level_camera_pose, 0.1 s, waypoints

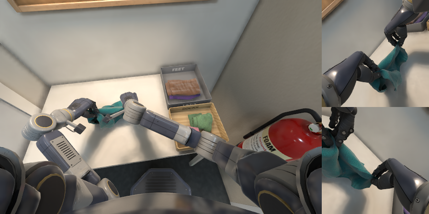R -170 579 363, -9 98 20, -40 -22 89, 3, tips 15 38 125, 21 58 126, 4 55 126, -13 49 122, -28 51 109. L -314 547 309, 6 97 23, -27 24 -93, 2, tips 17 -36 125, 22 -52 126, 4 -54 126, -13 -48 122, -28 -49 109. Base. Head 0 58. Camera 1507, 0 85 53, 100 0 0
R457645341491598520460478589003t500500500i500500500m500500500r500500500l500500500 L421637327506597523473524407002t500500500i500500500m500500500r500500500l500500500 B500500500 E500500

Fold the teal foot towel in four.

R458629349484593534460463584000t502519493i499488496m500494497 L420621336506593537484538409000t501478492i498513495m500505498r500501500 E501499
